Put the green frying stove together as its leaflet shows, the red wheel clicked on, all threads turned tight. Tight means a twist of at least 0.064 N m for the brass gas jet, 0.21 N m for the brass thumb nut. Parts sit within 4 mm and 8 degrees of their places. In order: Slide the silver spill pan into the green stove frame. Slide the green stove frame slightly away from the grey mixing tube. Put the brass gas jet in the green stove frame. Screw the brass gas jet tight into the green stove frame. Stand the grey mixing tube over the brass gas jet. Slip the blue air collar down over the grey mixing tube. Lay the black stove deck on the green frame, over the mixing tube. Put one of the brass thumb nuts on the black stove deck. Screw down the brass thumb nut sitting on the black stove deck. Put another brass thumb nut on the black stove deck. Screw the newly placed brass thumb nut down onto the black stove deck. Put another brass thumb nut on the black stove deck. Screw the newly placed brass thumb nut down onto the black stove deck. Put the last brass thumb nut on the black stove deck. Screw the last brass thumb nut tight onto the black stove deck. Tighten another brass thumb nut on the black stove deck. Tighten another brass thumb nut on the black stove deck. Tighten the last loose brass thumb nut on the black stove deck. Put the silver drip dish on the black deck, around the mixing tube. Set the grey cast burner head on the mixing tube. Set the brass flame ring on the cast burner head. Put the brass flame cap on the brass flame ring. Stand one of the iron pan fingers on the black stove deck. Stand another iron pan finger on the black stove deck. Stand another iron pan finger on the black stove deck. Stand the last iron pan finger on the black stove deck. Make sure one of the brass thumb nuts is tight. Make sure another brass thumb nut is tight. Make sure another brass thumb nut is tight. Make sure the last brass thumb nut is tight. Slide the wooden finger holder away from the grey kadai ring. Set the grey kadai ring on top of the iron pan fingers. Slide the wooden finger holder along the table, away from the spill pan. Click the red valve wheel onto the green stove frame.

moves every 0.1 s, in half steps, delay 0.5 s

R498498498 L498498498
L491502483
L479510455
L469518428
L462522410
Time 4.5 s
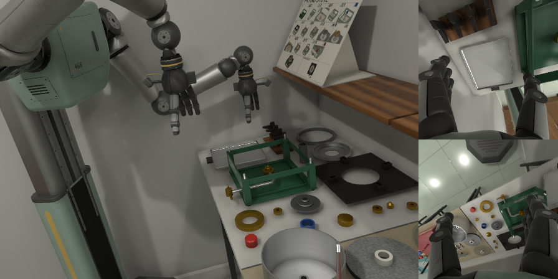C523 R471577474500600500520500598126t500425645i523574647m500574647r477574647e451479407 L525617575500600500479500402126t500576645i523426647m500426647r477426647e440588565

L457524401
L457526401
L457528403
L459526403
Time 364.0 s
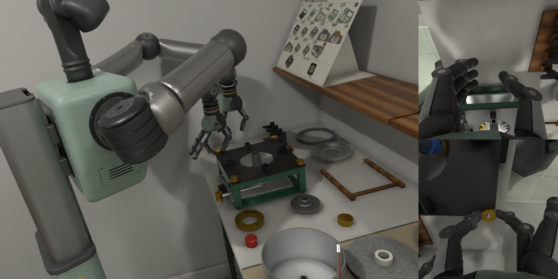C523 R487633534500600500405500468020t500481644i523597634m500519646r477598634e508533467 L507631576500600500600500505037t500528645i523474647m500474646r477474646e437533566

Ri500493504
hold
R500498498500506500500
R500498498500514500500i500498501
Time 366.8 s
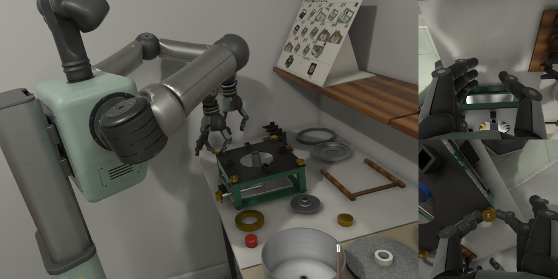C523 R487633534500600500408500540020t500481644i523578645m500519646r477585642e509537467 L507631576500600500600500505037t500528645i523474647m500474646r477474646e437533566

R500496498500534498500
R500496498500540498500
R502496498502536500500
R502496498502522500500
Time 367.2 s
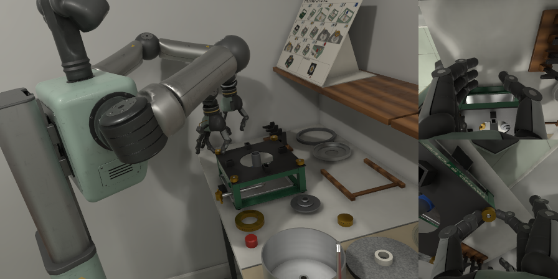C523 R487633534500600500413500549020t500481644i523578645m500519646r477585642e509537467 L507631576500600500600500505037t500528645i523474647m500474646r477474646e437533566

hold
hold
R500496498500512500500e494496504
R500496498500524500500e492490505
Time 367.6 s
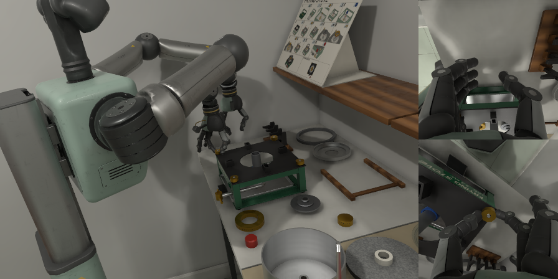C523 R487633534500600500428500569020t500481644i523578645m500519646r477585642e509538467 L507631576500600500600500505037t500528645i523474647m500474646r477474646e437533566

R500496498500526498500e490488505
R500496496500524498500
R500496496500516500500
hold
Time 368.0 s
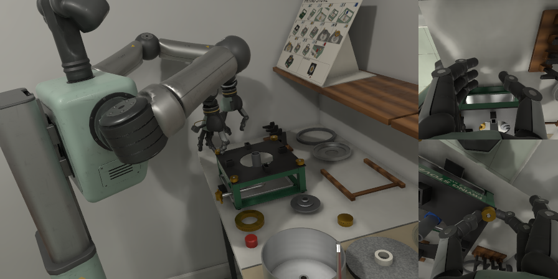C523 R487633534500600500433500574020t500481644i523578645m500519646r477585642e509537467 L507631576500600500600500505037t500528645i523474647m500474646r477474646e437533566

hold
hold
hold
hold
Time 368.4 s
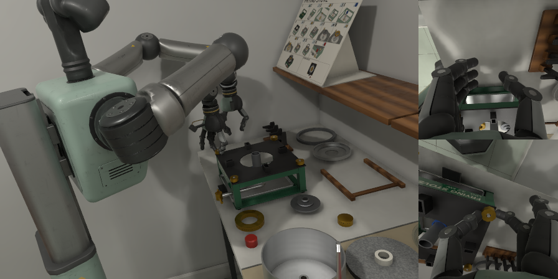C523 R487633534500600500445500583020t500481644i523578645m500519646r477585642e509536467 L507631576500600500600500505037t500528645i523474647m500474646r477474646e437533566

R500494496
hold
hold
R502496496500518500500
R502496498500532500500
R502496498500526498500
R500496496
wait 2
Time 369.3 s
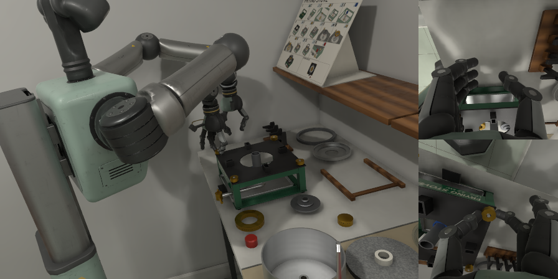C523 R487633534500600500446500584020t500481644i523578645m500519646r477585642e509537466 L507631576500600500600500505037t500528645i523474647m500474646r477474646e437533566

Rt500512496m500481493r500502499
Rt500499500m500499500r500501500
Rm500501500
R502492498e494492502
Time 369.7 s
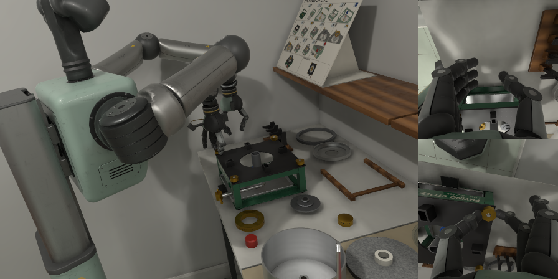C523 R487633534500600500458500591020t500481644i523578645m500519646r477585642e509537467 L507631576500600500600500505037t500528645i523474647m500474646r477474646e437533566

R500472498t500500499m500500499r500499500e488470501
R498456496t500499500i500502499r500500501e486456497
R498466496t500494500i500507497m500504500r500504498
R498486496500500502500t500492500i500516491m500506500r500511492
Ri500516490r500512492
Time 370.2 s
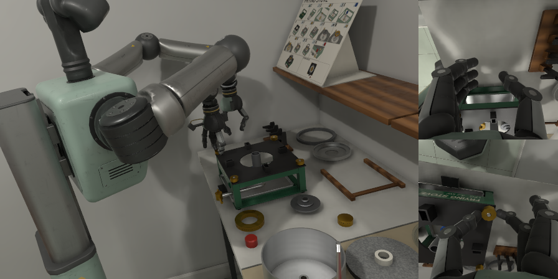C523 R488632534501600500459500591025t500479645i523578645m500522647r477586642e509536467 L507631576500600500600500505037t500528645i523474647m500474646r477474646e437533566

R500500498t500495500i500515490r500508494
Ri500510492r500509493
Ri500507495r500507495
Ri500505496
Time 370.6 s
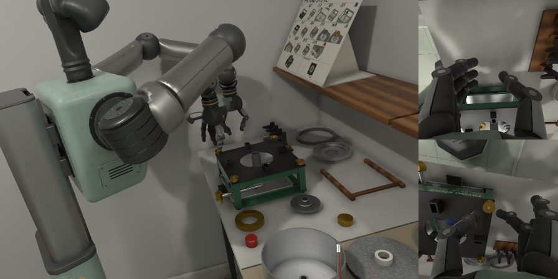C523 R488626534500600500459500591030t500476644i523584642m500524646r477588640e508530466 L507631576500600500600500505037t500528645i523474647m500474646r477474646e437533566

R498500498r500502498
hold
Ri500501499r500502498
Rr500503497
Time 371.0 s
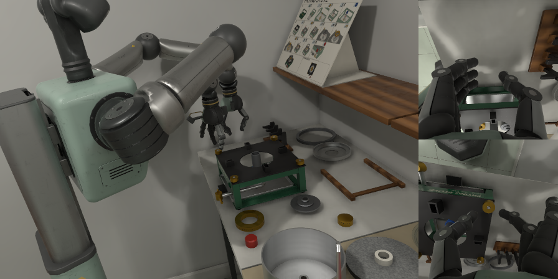C523 R488626534500600500459500591038t500472644i523598633m500527646r477599633e508530466 L507631576500600500600500505037t500528645i523474647m500474646r477474646e437533566

hold
Lt500502501i500496501m500497501r500495501
Lt500514504i500483502m500486504r500480503
Lt500527504i500457501m500470504r500453500
Lt500539501i500433485m500463501r500440490
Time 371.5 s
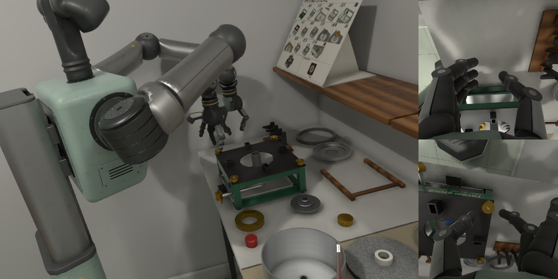C523 R487626534500600500459500591038t500471644i523602629m500527646r477600631e507530466 L507631576500600500600500505037t500528645i523474647m500474646r477474646e437533566

Lt500535497i500441481m500464496r500447484
Lt500524496i500468485
Lt500514496i500487491m500488497r500485491
Lt500509497i500493494r500490493
Lt500505498i500495496r500493494
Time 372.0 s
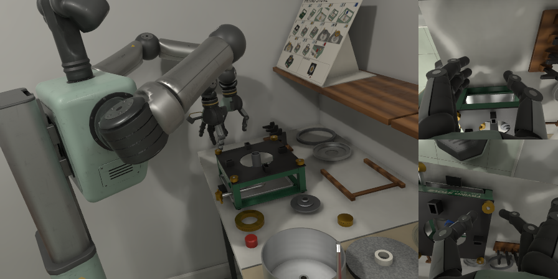C523 R487626534500600500459500591038t500471644i523602629m500527646r477600631e507530466 L507631576500600500600500505083t500549650i523436649m500449651r477435649e437533566

R503490480 L511494485500508500500t500494499i500495497m500504500
R507478449 L534490466500522500500t500489500m500508500
R517474419 L557482446502538500500t500489500m500510500
R525480392e561476420 L572478431502550500500t500491499m500510499
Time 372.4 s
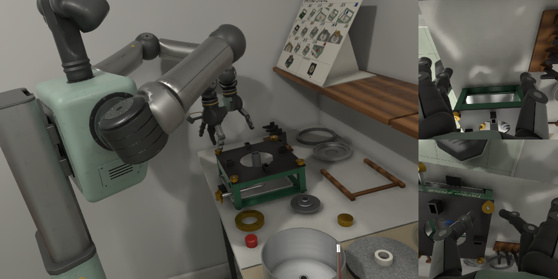C523 R487626534500600500459500591038t500471644i523602629m500527646r477600631e507530466 L507631576500600500600500505126t500572646i523402632m500426647r477402633e437533566

R526486382e550460412 L577474429500554500500t500493499m500511499
R524488380e544464409 L577472429500556502500t500494500m500511500
R519490394e538480415 L576474431500556500500t500495500m500511500
R514492415 L574482431500558500500t500494500m500511500
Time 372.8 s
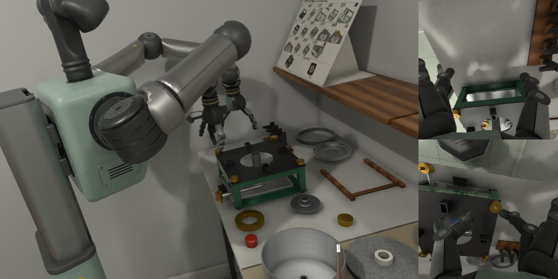C523 R489623525500600500459500591038t500471644i523602629m500527646r477600631e515528458 L514629570500600500599500489114t500565646i523397629m500433647r477398629e443532561

R508494443 L560496444500554500500t500493500m500512500
R505496478 L538518463500540500500t500493500m500512500
L515524483498524498500t500492500m500512500
R496500504 L502514496498510498500t500492500m500512500
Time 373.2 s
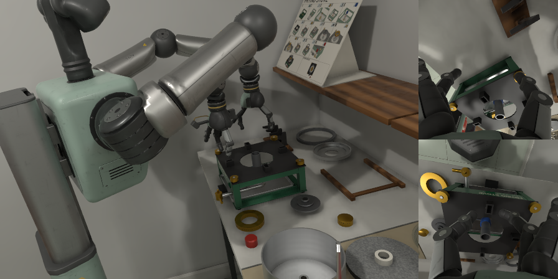C523 R495621500500600501459499591038t500471644i523602629m500527646r477600631e525520438 L532624555500600500586501449095t500558645i523397629m500446647r477398629e458531542

Lt500491500m500512500
Lt500491500m500505500
Lt500491500m500505500
Lt500491500m500504500
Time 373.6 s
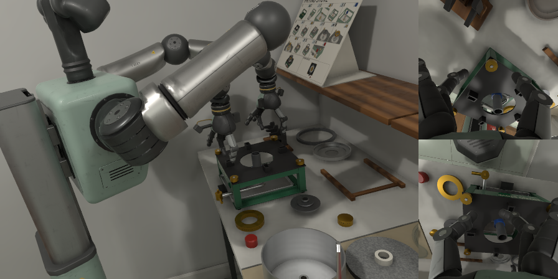C523 R497620493500600501459499591038t500471644i523602629m500527646r477600631e528520431 L542626545499600500566501425074t500551645i523397629m500460647r477398629e466536529

R498498500 Lt500490500
R498498502 L492500503t500489500
Lt500497499i500501501m500506499r500501501
Lt500499499i500500499m500501500r500499500
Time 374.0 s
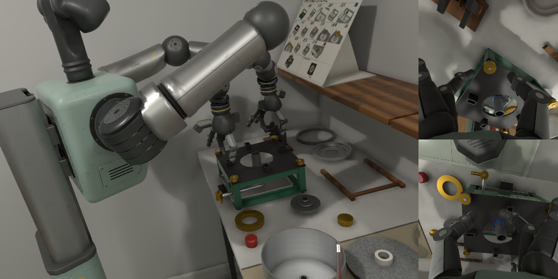C523 R497620493500600500459500591038t500471644i523602629m500527646r477600631e528520431 L542627546500600500565500424056t500542645i523397629m500469647r477398629e467537529

Lt500498500i500500499
Lt500496500i500500499m500502500r500500501
L496500498500502500500t500499500m500498500
L498512498500512500500t500497500i500499500r500501501e509526491
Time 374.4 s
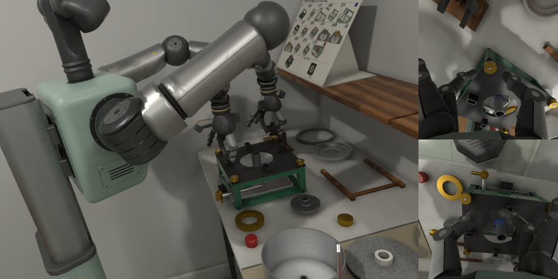C523 R497620493500600500459500591038t500471644i523602629m500527646r477600631e528520432 L542627546500600500565500424042t500533645i523397629m500473647r477398629e466536530

L500524498500524500500e513540487
L502530498500528500500i500500501r500499498
L502526498500524500500i500501501r500499499
L500514496500516500500r500499499
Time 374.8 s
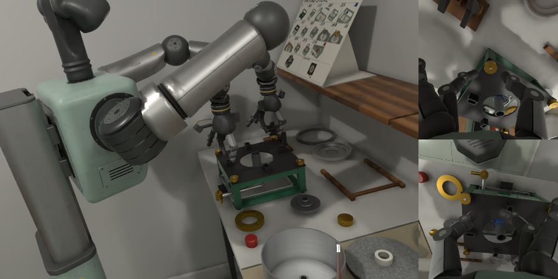C523 R497620493500600500459500591038t500471644i523602629m500527646r477600631e528520432 L542627546500600500565500424039t500531645i523398629m500475646r477397629e466536530

Lr500497497
L496500498
hold
Lt500499500m500501500r500498498
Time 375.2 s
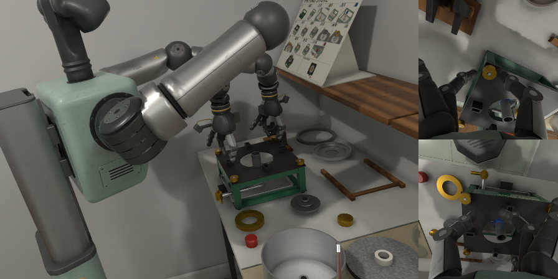C523 R497620493500600500459500591038t500471644i523602629m500527646r477600631e528520432 L543633546499600500550500413039t500529645i523397629m500472646r477400631e468542528

Lt500495500m500505500
L494500500t500492500m500508500
Lt500489500m500511500
Lt500488500m500512500
L496500500502500498500t500498499i500499499m500504499
L496502500t500491496i500501501m500516493r500500499
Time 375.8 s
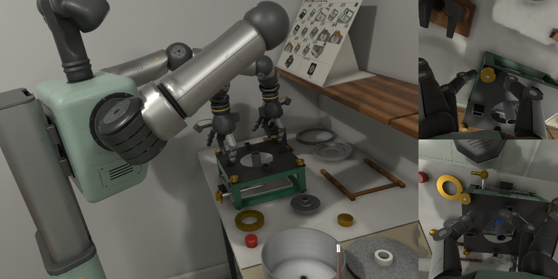C523 R497620493500600500459500591038t500471644i523602629m500527646r477600631e528520432 L543633545500600500547500412038t500529645i523399630m500473646r477400631e468542528

Lt500483492i500504503m500529485r500502502
Lt500477489i500507505m500534481r500505504
Lt500478490i500507506m500532483r500506504
Lt500477490i500506505m500534483r500506504
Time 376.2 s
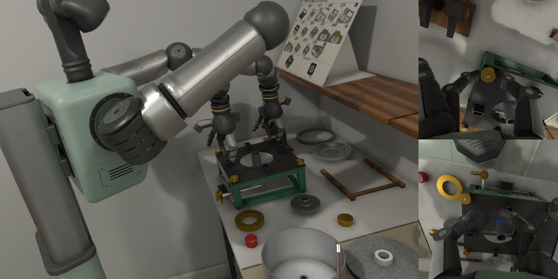C523 R497620493500600500459500591038t500471644i523602629m500527646r477600631e528520432 L543633546500600500548500412024t500521646i523399631m500480648r477400632e468542529

L494500500500508500500i500507504r500506504
L494500500500516500500i500507504m500534482r500507504
L494500498500512502500
Li500507504r500507504
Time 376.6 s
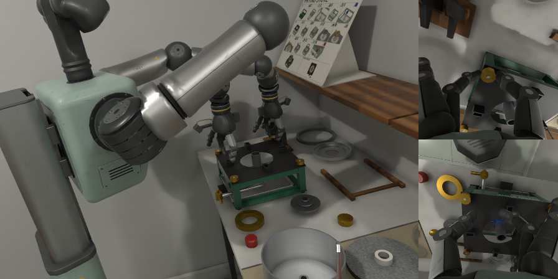C523 R497620493500600500459500591038t500471644i523602629m500527646r477600631e528520432 L543633546501600500548500412022t500521644i523403634m500482646r477403634e468542529

L496500498500502500500i500507504r500507503
hold
L494500500500502500500i500505502r500505502
L494498500500516500500
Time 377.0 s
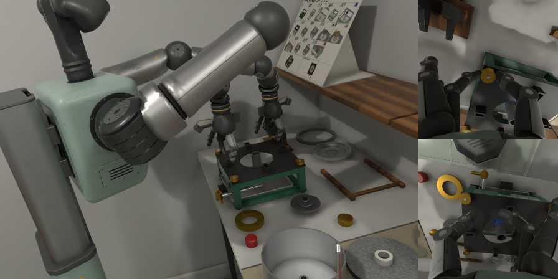C523 R497620493500600500459500591038t500471644i523602629m500527646r477600631e528520432 L543633546500600500541500409021t500521644i523412640m500482646r477412640e468541529

L494498500502530500500i500503501r500502501
L494498500502524500500
L494498500500510500500
hold
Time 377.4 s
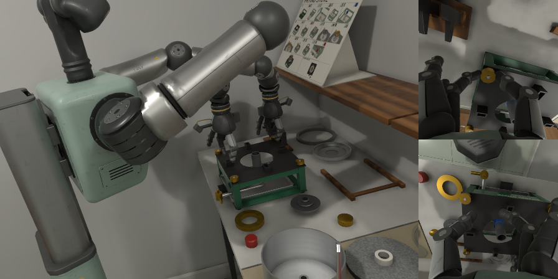C523 R497620493500600500459500591038t500471644i523602629m500527646r477600631e528520432 L543633546500600500540500408021t500520644i523419644m500482646r477420644e468541529

hold
L496498500500516500500
L496498500500532500500
L494498500500538500500
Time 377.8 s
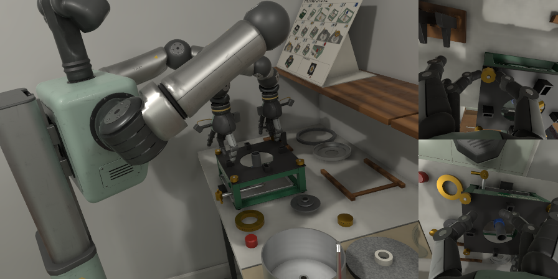C523 R497620493500600500459500591038t500471644i523602629m500527646r477600631e528520432 L543633546500600500525500403021t500520644i523422645m500482646r477422645e467540529

L496498500500536500500
L496498500500524500500
hold
hold
